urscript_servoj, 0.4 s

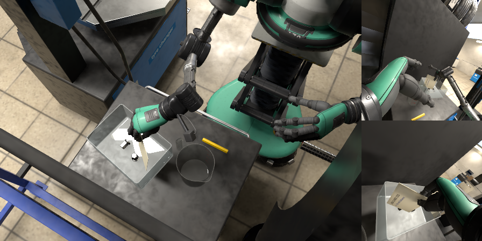R joints 43 16 -20 102 -22 -100 52, 611 -277 922, 21 -21 -96, 66 -69 29, 0, tips 14 44 124, 20 53 125, 4 54 125, -11 44 120, -27 51 109. L joints 16 36 3 143 -109 53 -131, 418 68 1097, 8 -92 -39, -93 7 -36, 96, tips 15 12 123, 21 -106 124, 4 -106 125, -13 -107 122, -28 -104 102. Torso joints 209. Camera 830 8 1826, -33 -21 -92, -48 88 -3
servoj([0.7502, 0.2740, -0.3411, 1.7780, -0.3869, -1.7410, 0.9056]) # right
rq_move(255) # right
set_thumb([0.014, 0.044, 0.124]) # right
set_index([0.020, 0.053, 0.125]) # right
set_middle([0.004, 0.054, 0.125]) # right
set_ring([-0.011, 0.044, 0.120]) # right
set_little([-0.027, 0.051, 0.109]) # right
servoj([0.2866, 0.6241, 0.0494, 2.4954, -1.9099, 0.9269, -2.2800]) # left
rq_move(0) # left
set_thumb([0.015, 0.012, 0.123]) # left
set_index([0.021, -0.106, 0.124]) # left
set_middle([0.004, -0.106, 0.125]) # left
set_ring([-0.013, -0.107, 0.122]) # left
set_little([-0.028, -0.104, 0.102]) # left
set_torso([0.209])

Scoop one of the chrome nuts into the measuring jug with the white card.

servoj([0.4390, 0.5129, -0.2013, 2.0505, -0.0856, -1.2753, 0.7087]) # right
set_thumb([0.018, 0.081, 0.103]) # right
set_index([0.019, 0.030, 0.113]) # right
set_middle([0.005, 0.040, 0.117]) # right
set_ring([-0.011, 0.042, 0.119]) # right
servoj([0.2858, 0.6244, 0.0501, 2.4962, -1.9104, 0.9270, -2.2794]) # left
